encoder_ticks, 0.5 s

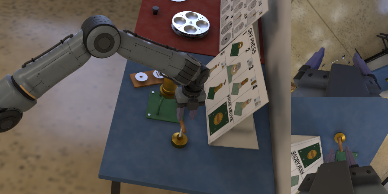R joints 7 124 -120 71 29 51 -60, -106 -828 150, 0 0 -100, 40 91 0, 36. L joints 146 8 -113 103 -61 50 -172, 392 -7 325, 0 0 -100, 0 -100 0, 94. Torso joints 380. Base. Camera -777 -73 1277, 53 -44 -73, -57 -82 9
2132,3462,679,2855,2375,2633,1361,36,3706,2135,761,3225,1352,2620,86,94,380,0,0,2048

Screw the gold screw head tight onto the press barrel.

2134,3444,673,2858,2371,2612,1356,36,3707,2135,760,3226,1351,2620,85,94,380,0,0,2048
